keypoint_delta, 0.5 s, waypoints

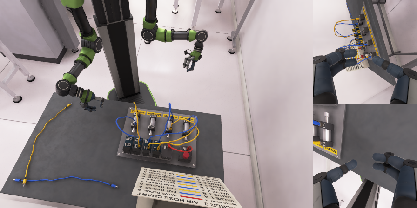R -337 975 540, 41 89 -19, -91 37 -20, 31, tips 0 -24 130, 12 24 130, -12 23 131. L 220 891 792, -53 38 -76, 40 90 17, 31, tips 0 24 129, 12 -24 130, -12 -24 130. Base. Camera 1073, 2 86 51, 100 -2 0

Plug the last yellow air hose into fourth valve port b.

R352483520422536495429510549t500500500i500500500m500500500 L500500500502504501498496499t500500500i500500500m500500500 B500500500
